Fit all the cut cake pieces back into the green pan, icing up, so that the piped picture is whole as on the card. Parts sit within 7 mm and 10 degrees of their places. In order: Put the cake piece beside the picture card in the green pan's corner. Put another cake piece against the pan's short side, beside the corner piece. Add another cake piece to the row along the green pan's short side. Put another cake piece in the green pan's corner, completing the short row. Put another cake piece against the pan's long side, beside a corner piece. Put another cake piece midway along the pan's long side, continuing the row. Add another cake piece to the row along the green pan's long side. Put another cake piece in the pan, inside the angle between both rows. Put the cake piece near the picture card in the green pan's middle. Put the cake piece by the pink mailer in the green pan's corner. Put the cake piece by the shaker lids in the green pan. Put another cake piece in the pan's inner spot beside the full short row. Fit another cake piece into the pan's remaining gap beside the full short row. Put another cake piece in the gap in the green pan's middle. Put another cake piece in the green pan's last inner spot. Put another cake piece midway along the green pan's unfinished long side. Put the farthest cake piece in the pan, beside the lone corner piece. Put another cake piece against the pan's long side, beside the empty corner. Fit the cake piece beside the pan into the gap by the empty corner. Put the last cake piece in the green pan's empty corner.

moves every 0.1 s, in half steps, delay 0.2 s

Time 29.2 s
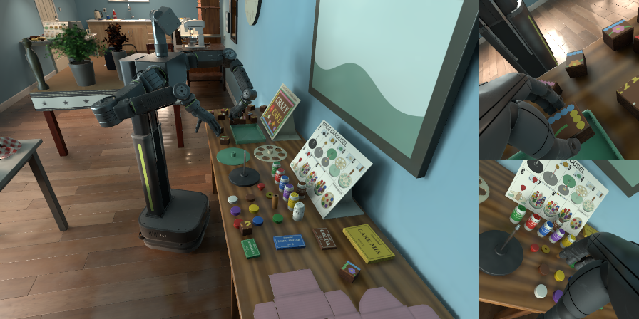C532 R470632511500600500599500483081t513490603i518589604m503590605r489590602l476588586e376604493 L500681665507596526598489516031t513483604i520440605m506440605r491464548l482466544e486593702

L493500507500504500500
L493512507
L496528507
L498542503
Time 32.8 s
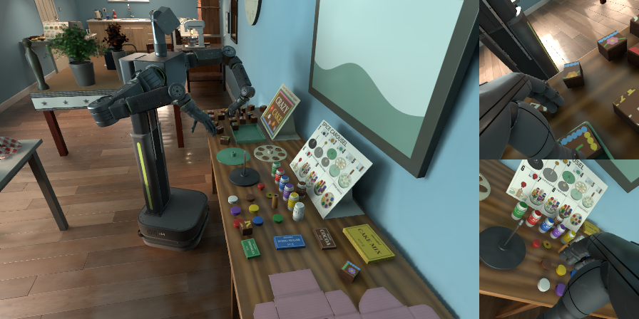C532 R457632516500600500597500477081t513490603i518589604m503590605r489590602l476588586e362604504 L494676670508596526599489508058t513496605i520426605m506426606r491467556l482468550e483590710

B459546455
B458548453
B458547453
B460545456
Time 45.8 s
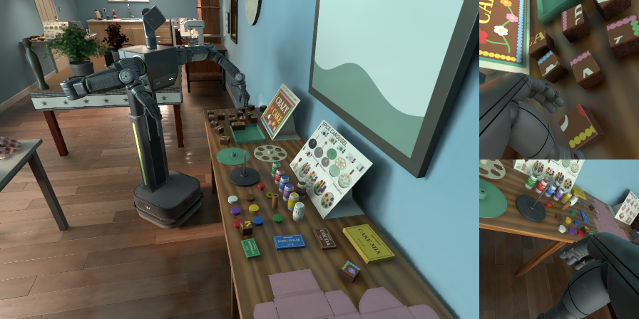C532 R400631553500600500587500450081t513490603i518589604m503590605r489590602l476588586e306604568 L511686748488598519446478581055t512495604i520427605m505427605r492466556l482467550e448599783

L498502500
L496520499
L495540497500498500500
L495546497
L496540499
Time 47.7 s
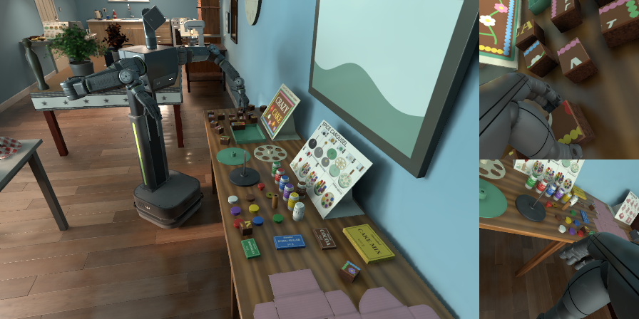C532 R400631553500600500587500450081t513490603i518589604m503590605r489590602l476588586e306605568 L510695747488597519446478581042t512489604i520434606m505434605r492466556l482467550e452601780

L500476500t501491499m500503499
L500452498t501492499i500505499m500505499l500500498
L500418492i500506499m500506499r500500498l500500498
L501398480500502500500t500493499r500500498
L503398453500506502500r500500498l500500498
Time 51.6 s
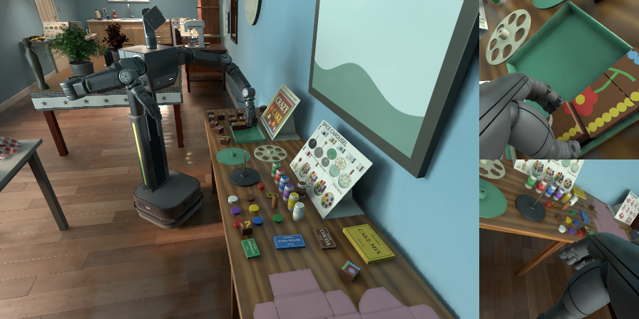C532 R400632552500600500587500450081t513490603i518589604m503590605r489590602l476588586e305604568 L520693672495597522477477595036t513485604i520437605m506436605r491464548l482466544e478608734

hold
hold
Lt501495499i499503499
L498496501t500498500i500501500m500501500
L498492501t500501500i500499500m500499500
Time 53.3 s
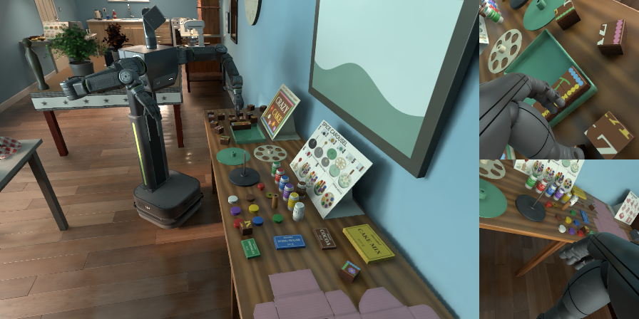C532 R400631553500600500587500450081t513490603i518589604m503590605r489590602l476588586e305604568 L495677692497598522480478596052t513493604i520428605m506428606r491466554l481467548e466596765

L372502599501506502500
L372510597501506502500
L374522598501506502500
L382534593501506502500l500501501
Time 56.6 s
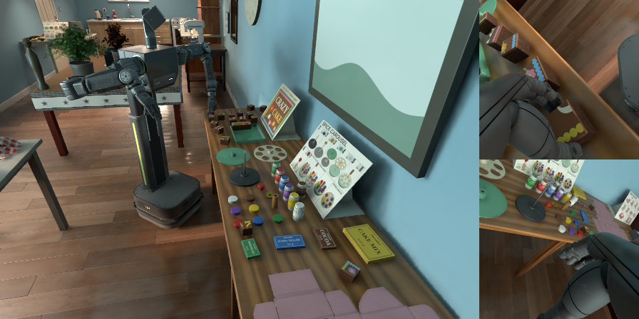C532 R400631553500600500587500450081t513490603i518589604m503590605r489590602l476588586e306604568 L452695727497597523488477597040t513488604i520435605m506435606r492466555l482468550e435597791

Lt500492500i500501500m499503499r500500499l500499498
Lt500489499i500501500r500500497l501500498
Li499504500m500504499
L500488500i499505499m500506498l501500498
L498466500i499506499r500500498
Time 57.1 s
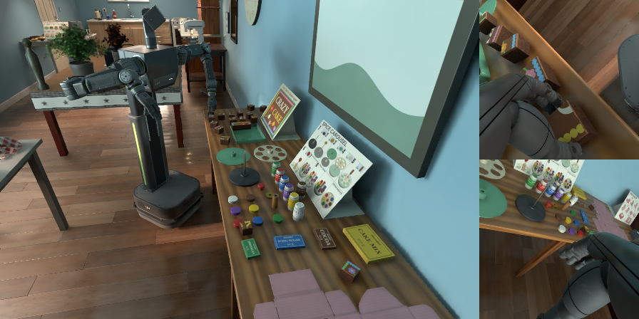C532 R400631553500600500587500450081t513490603i518589604m503590605r489590602l476588586e306604568 L452695727497597523488477597038t513486605i520435606m505436606r492466554l482467549e435597791

L502436499r500500498l500500498
L507406496t501492499i500504499m500505499r500500498l500500498
L522398485
L545408467500498500500r500500498l500499498
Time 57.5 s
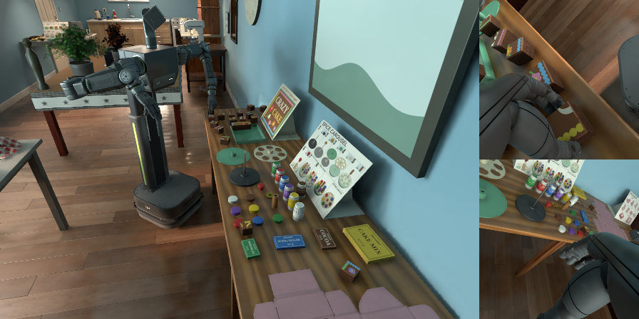C532 R400631553500600500587500450081t513490603i518589604m503590605r489590602l476588586e306604568 L452686726497597523488477597035t513485604i520437605m505437605r492466551l482467546e429594793

L573434451
L597464436500496500500
L611484428500496500500t500492499r500499499l500499499
L615494422500494500500
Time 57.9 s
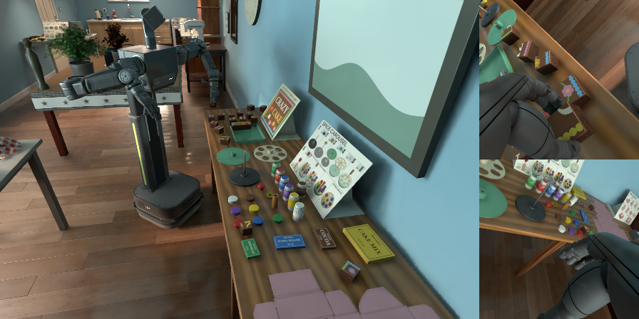C532 R399631553500600500587500450081t513490603i518589604m503590605r489590602l476588586e306604568 L460673721497597523487477596035t513485604i520438605m505438605r492466549l482466544e433594791

L615496420
L615498420499496498500
L615498422499496498500r500499499e593516419
L615498422499494498500e589508410
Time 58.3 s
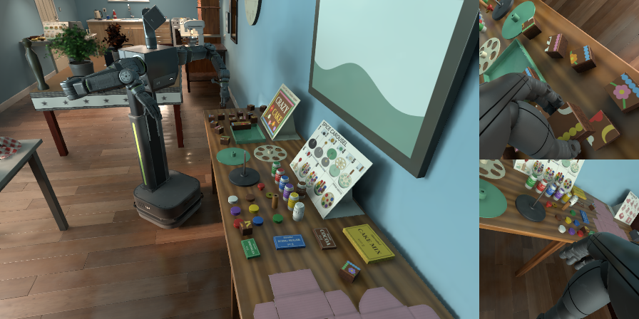C532 R400631553500600500587500450081t513490603i518589604m503590605r489590602l476588586e306604568 L481672707495597523485477596034t513484604i520438605m505438605r492465549l482465544e452599780

L617498423
L617498423501494496500
L617502423
L617510423499494496500
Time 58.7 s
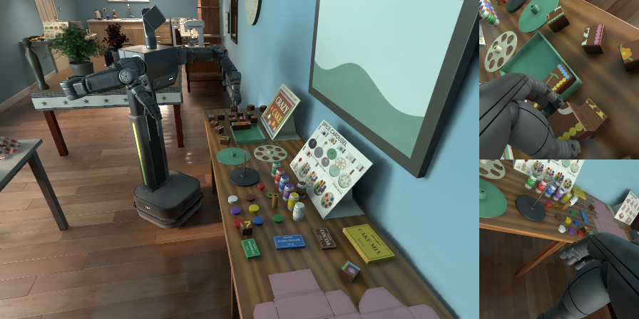C532 R400631553500600500587500450081t513490603i518589604m503590605r489590602l476588586e306604568 L501672694494597523482477596034t513484604i520438605m505438605r492465548l482465544e467601764

L612522426
L605534430499496496500
L587538442501496496500
L563536459e520528404
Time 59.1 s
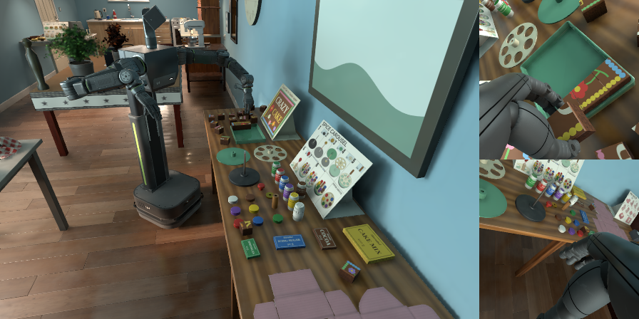C532 R400631552500600500587500450081t513490603i518589604m503590605r489590602l476588586e305604568 L523675679494597522479477595034t513484604i520438605m505438605r492465548l482465544e476606744

L537526476
hold
L506504499
hold
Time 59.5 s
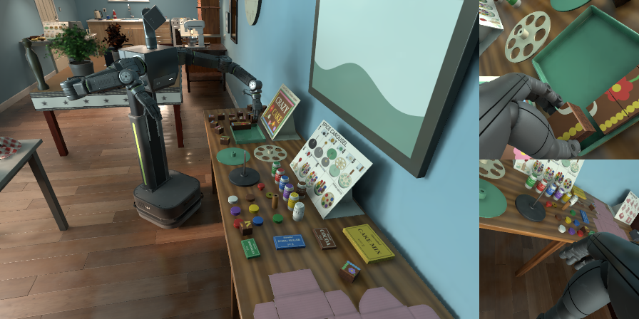C532 R400632552500600500587500450081t513490603i518589604m503590605r489590602l476588586e305605568 L532680673494597523478477595034t513484604i520438605m505438605r492465548l482465544e478609732

hold
hold
L498516501498500500500
L495530503
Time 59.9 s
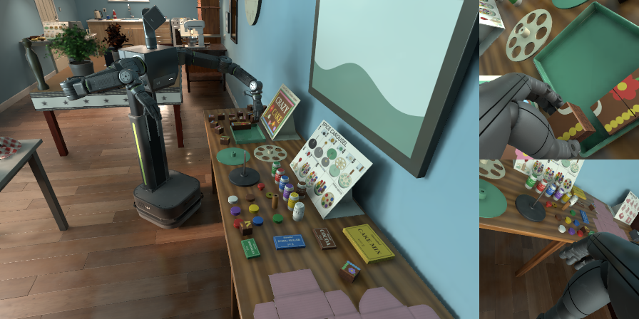C532 R400631552500600500587500450081t513490603i518589604m503590605r489590602l476588586e305604568 L532681673495597523478477595034t513484604i520438605m505438605r492465548l482465544e478609731

L491534502
L489528502
L491520502
L493516503
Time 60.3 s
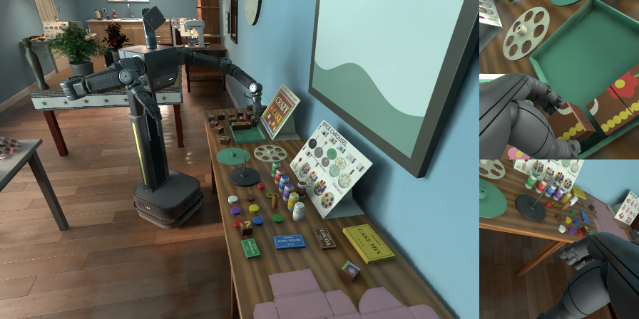C532 R400631552500600500587500450081t513490603i518589604m503590605r489590602l476588586e305604568 L532686673495597522478478595034t513484604i520438605m505438605r492465548l482465544e478612731

L498516501
L498520501
L497524503
L496528507
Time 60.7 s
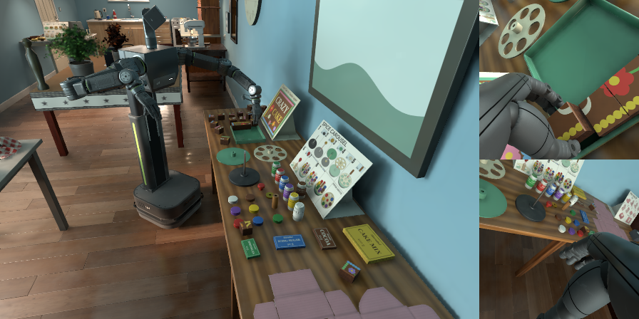C532 R400631552500600500587500450081t513490603i518589604m503590605r489590602l476588586e305604568 L531689673495597522478478595034t513484604i520438605m505438605r492465548l482465544e477614730

L498520508
L498512508
hold
hold
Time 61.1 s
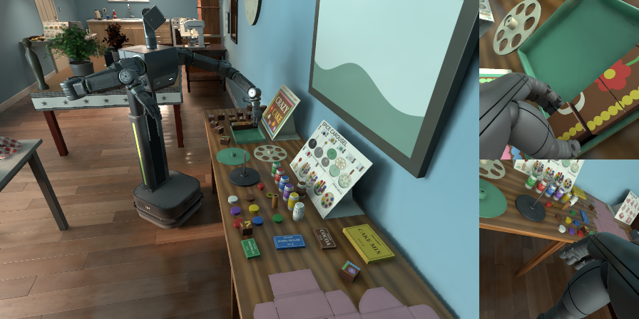C532 R400632552500600500587500450081t513490603i518589604m503590605r489590602l476588586e305604568 L531693674495597522478478595034t513484604i520438605m505438605r492465548l482465544e477616729

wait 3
L498498501
hold
L497498503
hold
hold
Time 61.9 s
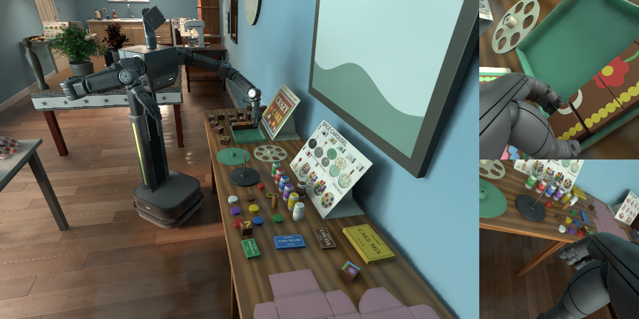C532 R400632552500600500587500450081t513490603i518589604m503590605r489590602l476588586e305604568 L531693674495597522478478595034t513484604i520438605m505438605r492465548l482465544e477616730

hold
Lt499494499i500502500m500502500
L498496501t500498500i500501500m500501500
L498492501t500501500i500499500m500499500
L498486501t500502500i500499500
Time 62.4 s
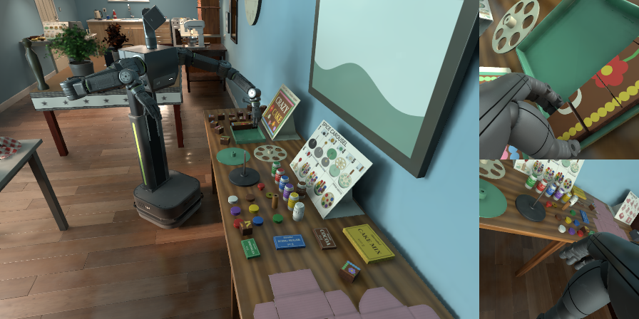C532 R400632552500600500587500450081t513490603i518589604m503590605r489590602l476588586e305604568 L531693674495597522478478595034t512484604i520437605m505437606r492465548l482465544e477616730

L498472501t500502500i500498500m500498500
L497454503500498500500t500503500i500497500m500498500
L497430512500490500500t500505500i500494500m500494500r500500501l500500501e507454530
L497414522500476500500t500505500m500494500r500500503l501502502
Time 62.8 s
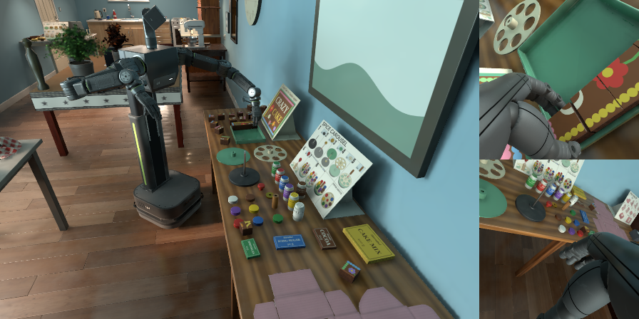C532 R400632552500600500587500450081t513490603i518589604m503590605r489590602l476588586e305604568 L531690674495597522478478595038t512486604i520436605m506436605r492465548l482465544e477614732

L495428540500458500500i500496500r500501503l501502503
L494456554500442502500r500503504l501502503
L493480566500432502500r500502503
L492492570500426502500r500501503
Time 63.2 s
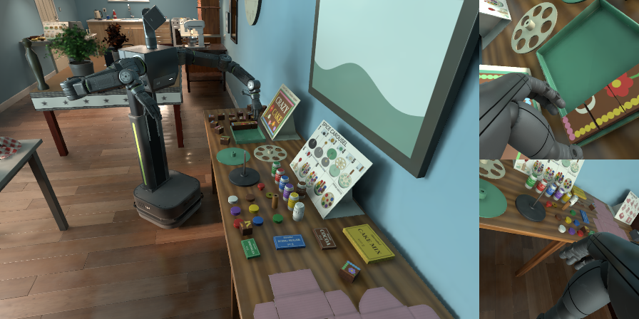C532 R400632552500600500587500450081t513490603i518589604m503590605r489590602l476588586e305604568 L530678679492597521462478590049t512491604i520430605m506430605r492465551l482467546e477605742

L491498572500424502500l500500502
L489500571500422502500
L489500571500422502500r500500501
L489500573501422502500r500500501l500500501e480486541
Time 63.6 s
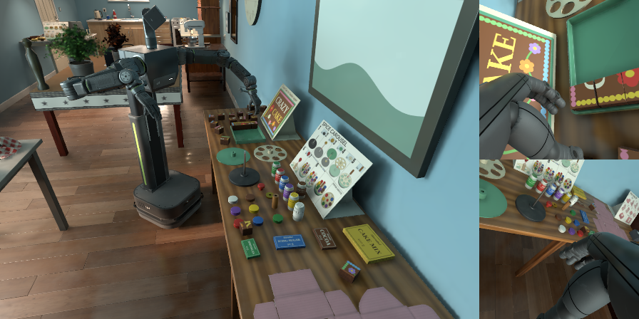C532 R400631553500600500587500450081t513490603i518589604m503590605r489590602l476588586e305604568 L529677690483597515427477565049t512492604i520430605m506429605r492467554l482468548e473602753

L491498574501422502500
L491500574500422502500r500499501
L489508571500420502500l500499501
L489520571500422502500
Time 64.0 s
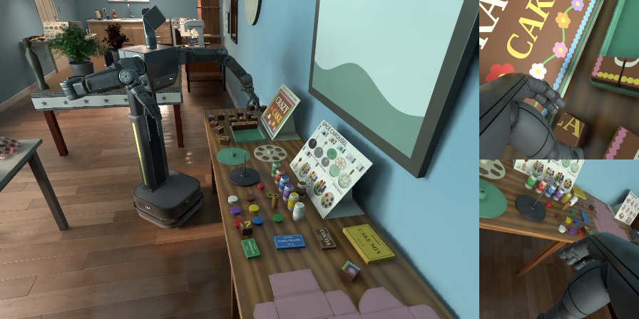C532 R400631553500600500587500450081t513490603i518589604m503590605r489590602l476588586e305604568 L527677703477597506406476525049t512492604i520430605m506429605r492467555l482468549e469600760

L490532568500426502500
L492540562501434502500
L493538548501450502500
L492532533500466500500
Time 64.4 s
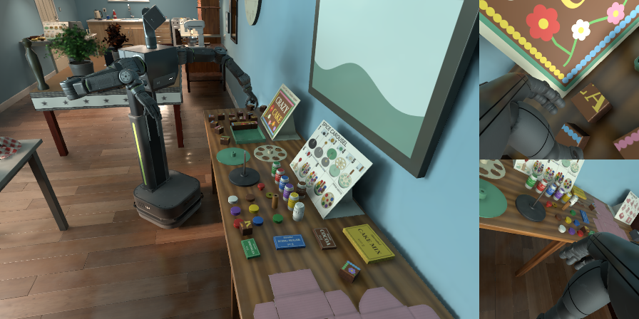C532 R400631553500600500587500450081t513490603i518589604m503590605r489590602l476588586e305604568 L525681714476597494405475480049t512492604i520430605m506429605r492466555l482467550e466602764

L494518517500482500500
hold
hold
hold
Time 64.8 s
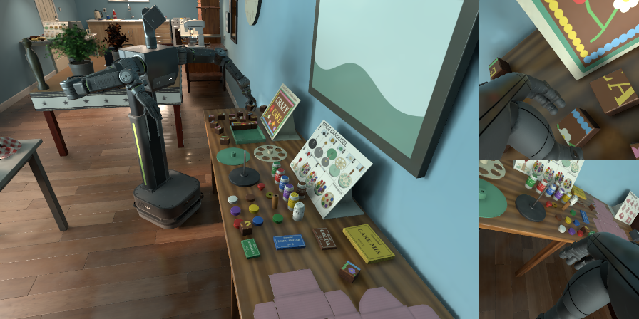C532 R400631553500600500587500450081t513490603i518589604m503590605r489590602l476588586e305604568 L524686720477597489411475462049t512492604i520430605m506429605r492466555l482467550e466603764

hold
hold
hold
L500498500
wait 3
L498520501500498500500
L498540501e513510480
L498548501
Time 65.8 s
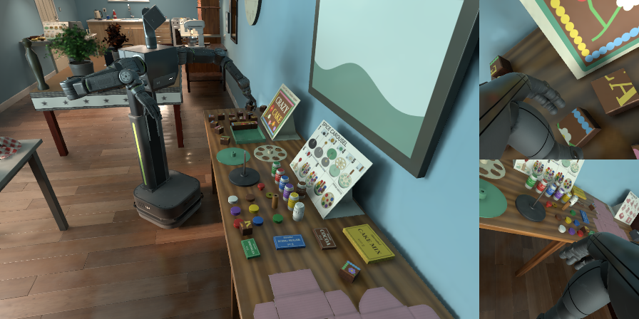C532 R400631553500600500587500450081t513490603i518589604m503590605r489590602l476588586e305604568 L525686720477597490411475462049t512492604i520430605m506429605r492466555l482467550e466603764

L500540502
L500524502
L498510501
hold
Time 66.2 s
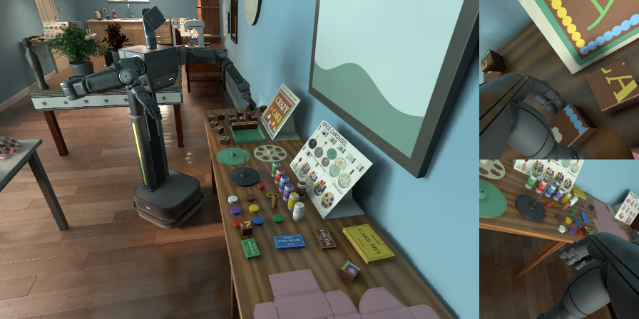C532 R400631552500600500587500450081t513490603i518589604m503590605r489590602l476588586e306604568 L525693720477597490412474461049t512492604i520430605m506429605r492466555l482467550e468605761

hold
hold
Lt500497500i500503500m500503500
Lt500495500i500505500m500505500
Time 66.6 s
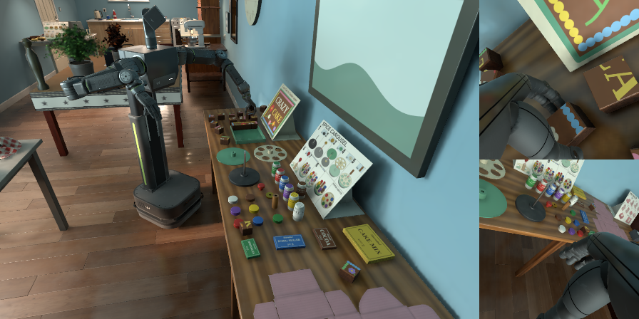C532 R400631553500600500587500450081t513490603i518589604m503590605r489590602l476588586e306604568 L525694720477597490412475461049t512491604i520430605m506430605r492466555l482467550e468605761

Li500505500m500505500
Lt500495500i500505500m500505500
Lt500496500i500505500m500505500
Lt500496500i500505500m500505500
Lt500501500i500505500m500506500
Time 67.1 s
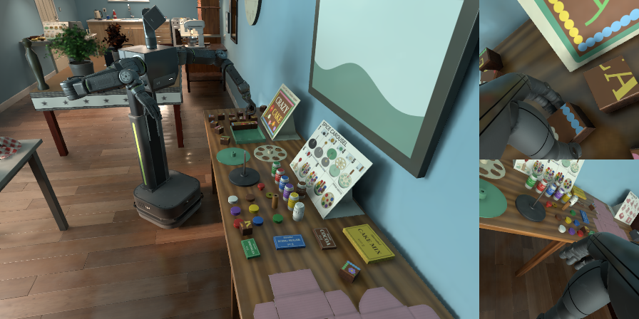C532 R400631553500600500587500450081t513490603i518589604m503590605r489590602l476588586e306604568 L525694720477597490412475461038t512486604i520436605m506435606r492466555l482467550e468605761

Lt501496499i500501500m500502499l500500499
Lt501490499i499502500m500503499r500500498l500500498
Li499500500m500501499
L498494501t500490499i500503500m500504499r500500497l501500498
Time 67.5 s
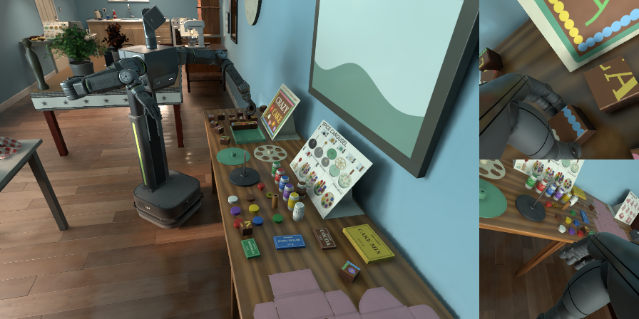C532 R400631553500600500587500450081t513490603i518589604m503590605r489590602l476588586e306604568 L525694720477597490412475461035t513486604i520438605m506438605r492466555l482467549e468605761

L500476502i500505499m500505499l501500498
L500452500i500506499m499506499r500500498
L497420495500504500500r500500498l500500498
L494398488500510500500
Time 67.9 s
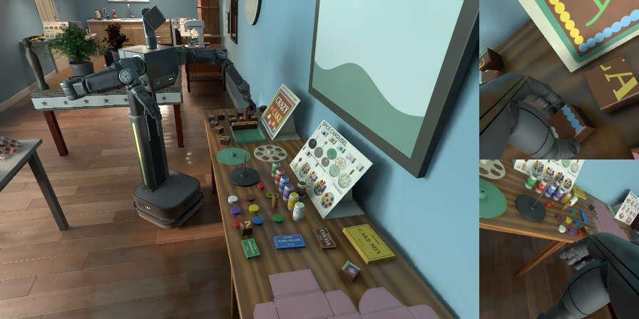C532 R400631553500600500587500450081t513490603i518589604m503590605r489590602l476588586e306604568 L525692720477597490412475461032t512483604i520438605m506438605r492466552l483467547e467604762

L486400470500524500500r499500498l500500498
L480416452500540500500
L473448430502556500500t501492499r500500498l500499498
L470474417500568500500e515490481
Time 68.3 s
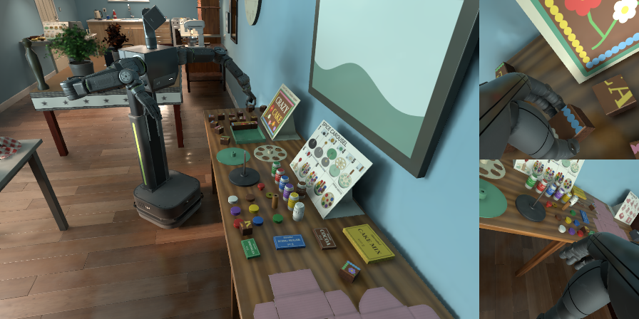C532 R400631553500600500587500450081t513490603i518589604m503590605r489590602l476588586e306604568 L523676717477597492408475469031t512483604i520439605m505439606r492466550l482467545e465599766

L466492408500574500500
L465498405500576500500r500499499l500499499
L463498405500578500500
L463498405498578501500
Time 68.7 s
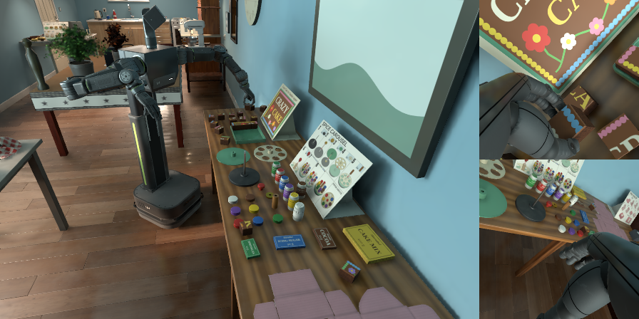C532 R400632552500600500587500450081t513490603i518589604m503590605r489590602l476588586e306604568 L518672701475597504404475512031t513483605i520439605m505439606r492466549l482466544e468598763

L465498405498576501500
L464500407498576500500t500493498r499499499e526502451
L462500407498576500500e527498445
L462500407498576500500
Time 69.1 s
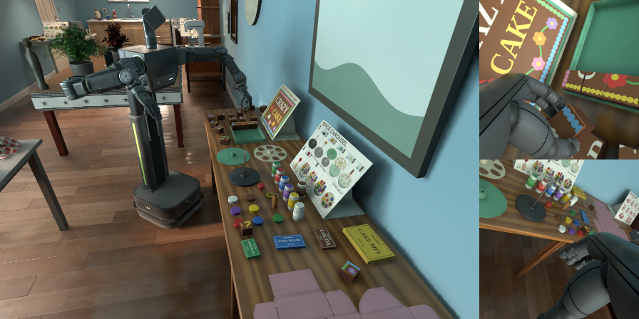C532 R400631553500600500587500450081t513490603i518589604m503590605r489590602l476588586e305604568 L513672686478597513417475550030t513483605i520439605m505439606r492465548l482465543e472599755

L462506407498576500500
L464516407498576500500
L465528414500572500500
L467536422500566500500
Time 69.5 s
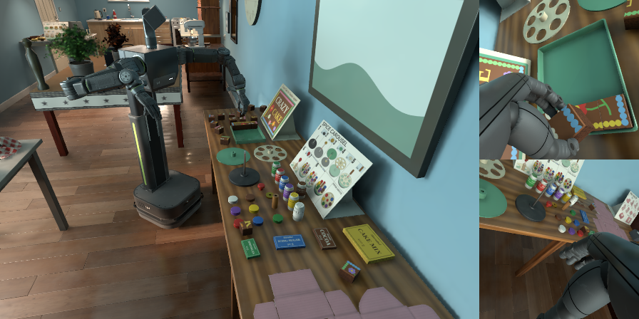C532 R400631552500600500587500450081t513490603i518589604m503590605r489590602l476588586e305604568 L506673668488597522453475585030t512482604i520439605m505439606r491464547l482465543e476600744

L475536441498550500500
L482530461498534500500
L490518481498518500500
hold
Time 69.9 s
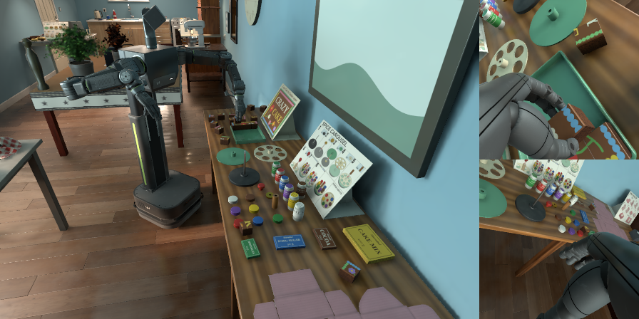C532 R400632552500600500587500450081t513490603i518589604m503590605r489590602l476588586e305604568 L502678657495597525481474595030t512482604i520439605m505439606r491464547l482465543e479604734

hold
hold
hold
hold
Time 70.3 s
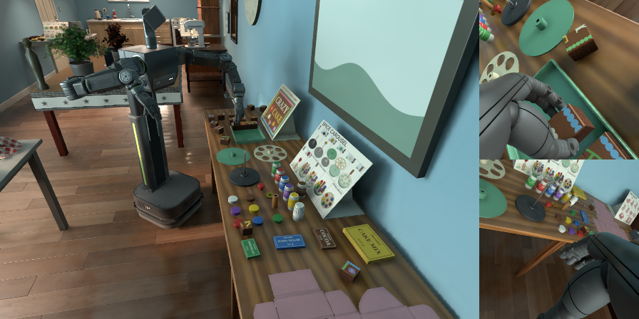C532 R400632552500600500587500450081t513490603i518589604m503590605r489590602l476588586e305604568 L501680655496597525486475596030t512482604i520439605m505439606r491464547l482465543e479605732

hold
hold
L499500504
Lt499493499m501504498
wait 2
L498512501
L498528501e500508490
L498544501
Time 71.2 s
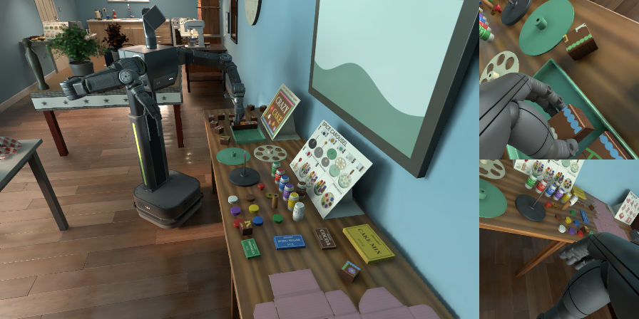C532 R400632552500600500587500450081t513490603i518589604m503590605r489590602l476588586e305604568 L502680656496597525486475596030t511482604i520440605m506439605r491464547l482465543e479606733

L498548501t502493499i499504499
L495542505
L492532508
L490518508
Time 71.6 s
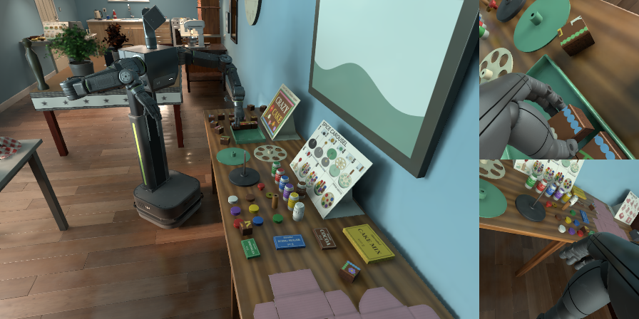C532 R400632552500600500587500450081t513490603i518589604m503590605r489590602l476588586e305604568 L501688656496597525486475596030t511483604i520440605m506439605r491464547l482465543e478609730

L492510506
hold
hold
hold
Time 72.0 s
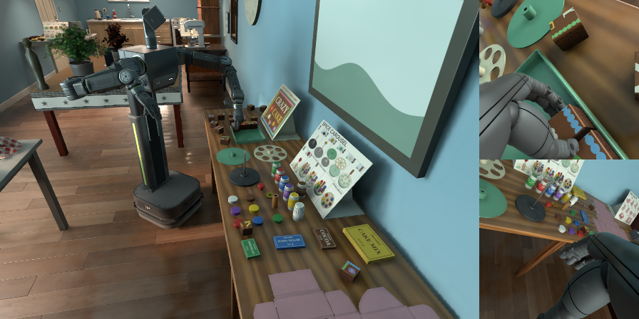C532 R399631552500600500587500450081t513490603i518589604m503590605r489590602l476588586e305604568 L500691656496597525486475596030t512483604i519440605m506440605r491464547l482465543e478610731

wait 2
Lt500496500i500502500m500502500
L498498500t499500500i500501500m500501500
L499494498t500501500i500499500m500499500
L500486498t500502500i500498500m500498500
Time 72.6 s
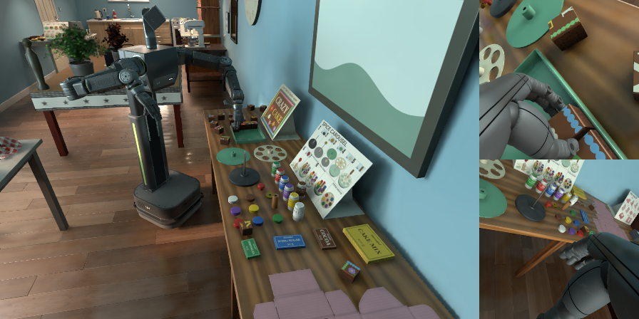C532 R400632552500600500587500450081t513490603i518589604m503590605r489590602l476588586e305604568 L500691657496597525486475596031t512483604i520440605m506439605r491464547l482465543e478610731

L500472502t500502500i500497500m500497500
L496458507t500504500i500495500m500495500r500500501l500500501
L485436521500500502500t501509500i500490500m500490500r500501504l500501503
L471422534499500504500t501512500i500487500m500488500r500501503e496456551
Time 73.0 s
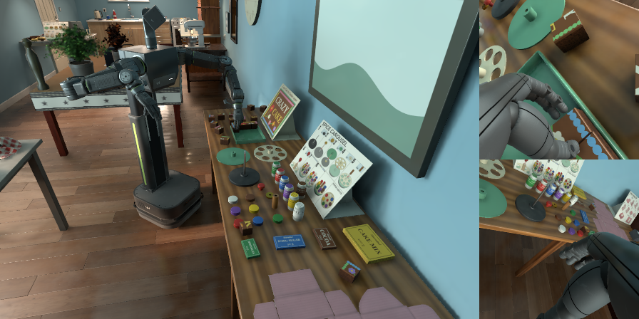C532 R400632552500600500587500450081t513490603i518589604m503590605r489590602l476588586e305604568 L500688656497597525486475596037t512486604i520437605m506436605r491464547l482465543e478608732

L449434558500502508500m499490500r500501506l501502504
L430458578499502512500l501501503
L416482593498504516500l500500502
L411494600498504516500r500500502l500500501
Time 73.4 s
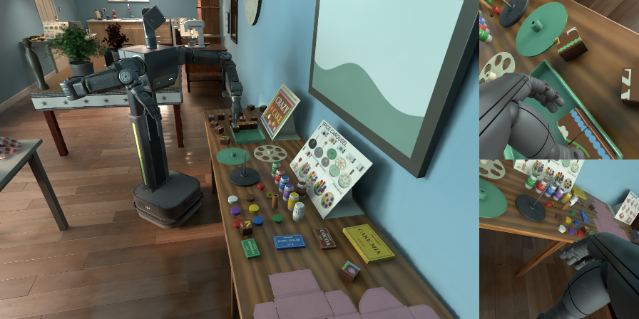C532 R400632552500600500587500450081t513490603i518589604m503590605r489590602l476588586e305604568 L493677665494597524488475596060t512497604i520424605m505424605r491466553l482467548e476602744

L406498603500504516500l500500501
L406502603500504516500
L404510603500504518500
L406522603500504518500l501500501
